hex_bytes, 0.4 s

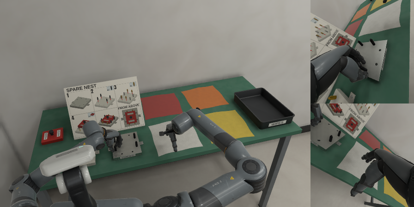R 38 858 887, 0 100 0, -19 0 98, 96, tips 17 -13 122, 29 106 123, 6 107 125, -18 107 121. L -260 914 915, 0 100 0, -52 -1 -85, 25, tips 17 -26 123, 25 -67 125, 6 -67 125, -13 -40 66. Base. Camera 1778, -3 58 82, 100 6 0

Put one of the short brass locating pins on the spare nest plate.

8008008008008008000008008008008008008008008008008008008007FF7FD72C800800800BD4800800800800800800800800800800800800800800800
